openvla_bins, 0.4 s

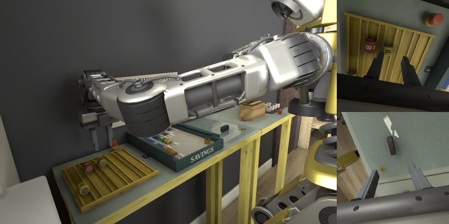R 284 -24 863, 6 97 25, -65 -15 74, 61. L -214 106 611, 1 95 31, 76 -21 61, 36. Base. Camera 1125, -5 -97 -25

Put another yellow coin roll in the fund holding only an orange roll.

128 128 128 128 128 128 141 124 136 123 128 128 128 84 128 128 128
